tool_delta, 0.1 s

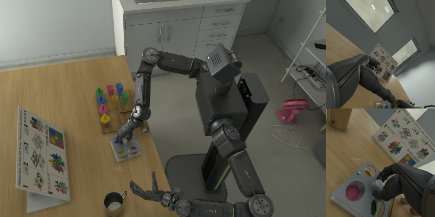R -107 1184 744, 1 100 0, -91 1 -42, 28, tips 12 19 104, 21 60 105, 6 60 105, -8 34 48, -19 34 44. L -5 1030 466, -46 0 89, 89 0 46, 81, tips 13 10 103, 18 -89 104, 3 -90 105, -11 -90 102, -24 -88 86. Base. Camera 1260, 6 77 63, 100 -8 0

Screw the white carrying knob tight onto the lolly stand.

R500500499499500442503t500498500i500500500m500502500r499500504l501499503 L500500500 B500500500
